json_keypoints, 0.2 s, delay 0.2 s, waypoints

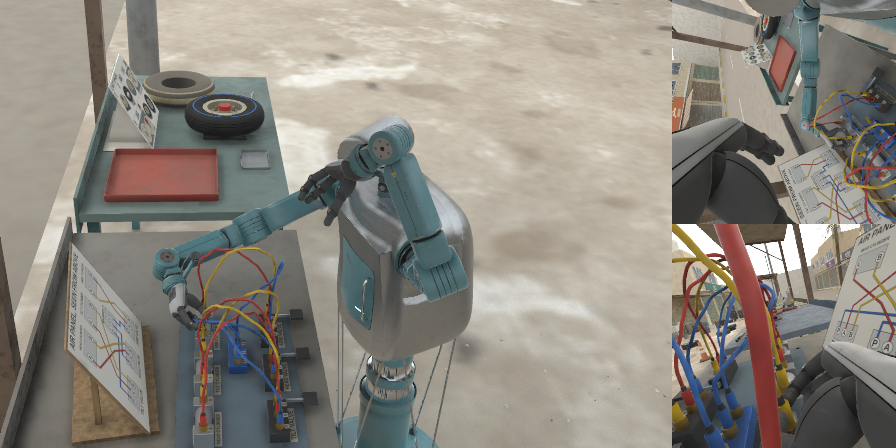R 548 -17 920, -61 61 -52, 64 75 13, 2, tips 19 35 106, 18 58 107, 6 45 63. L 387 277 1392, 58 5 -81, 0 100 6, 96, tips 15 12 123, 21 -106 124, 4 -106 125. Base. Camera 944 1571 2153, -37 -79 -49, -92 39 7
{"right": {"points": [621.1, -89.6, 981.7, 541.5, -25.1, 918.3, 555.4, -8.7, 921.1], "thumb": [19.5, 34.7, 105.7], "index": [18.4, 58.0, 107.0], "middle": [6.3, 44.9, 63.0]}, "left": {"points": [316.5, 270.9, 1489.7, 386.7, 334.7, 1396.1, 386.4, 219.0, 1388.8], "thumb": [15.2, 12.0, 123.1], "index": [21.2, -105.7, 124.2], "middle": [4.1, -106.3, 125.3]}, "base": [0.0, 0.0, 0.000]}

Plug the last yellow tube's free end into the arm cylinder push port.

{"right": {"points": [619.6, -91.9, 966.0, 541.0, -26.4, 902.3, 554.5, -10.6, 905.4], "thumb": [19.7, 51.1, 96.9], "index": [21.4, 42.1, 97.9], "middle": [6.4, 44.9, 62.8]}, "left": {"points": [317.6, 270.5, 1489.3, 387.7, 334.4, 1395.7, 387.5, 218.6, 1388.4]}, "base": [-0.1, 0.6, 0.000]}
